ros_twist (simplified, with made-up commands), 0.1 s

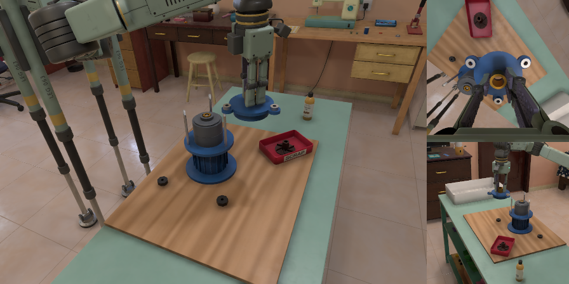R 765 67 280, 0 0 -100, 88 -47 0, 29. Base. Camera 1096 -421 572, -56 59 -58, 76 65 -6

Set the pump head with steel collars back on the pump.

twist: {linear: {x: -0.211, y: -0.029, z: 0.024}, angular: {x: 0.00, y: 0.00, z: 0.00}}
gripper: {position: 0.000}
cmd_vel: {linear: {x: 0.000, y: 0.000}, angular: {z: 0.00}}
